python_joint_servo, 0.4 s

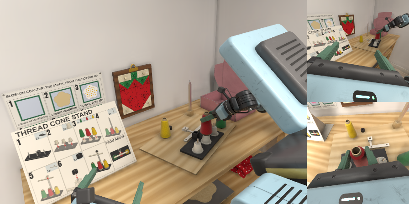R joints 124 44 -85 117 -135 63 62, 617 -119 157, 76 29 -58, 36 -93 0, 42. L joints 21 49 58 122 120 -69 132, 406 425 265, 72 -69 -7, -68 -68 -27, 110. Torso joints 297. Base. Camera 25 543 633, 77 -49 -40, -56 -82 -8
right.servo_j([2.158, 0.776, -1.483, 2.050, -2.349, 1.097, 1.087])
right.gripper.move(0.042)
left.servo_j([0.372, 0.853, 1.006, 2.128, 2.092, -1.210, 2.306])
left.gripper.move(0.110)
torso.move(0.297)
base.move(0.000, 0.000, 0.000)

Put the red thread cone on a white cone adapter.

right.servo_j([2.084, 0.780, -1.530, 2.055, -2.465, 1.053, 1.138])
right.gripper.move(0.033)
left.servo_j([0.371, 0.850, 1.004, 2.128, 2.091, -1.211, 2.302])
torso.move(0.299)
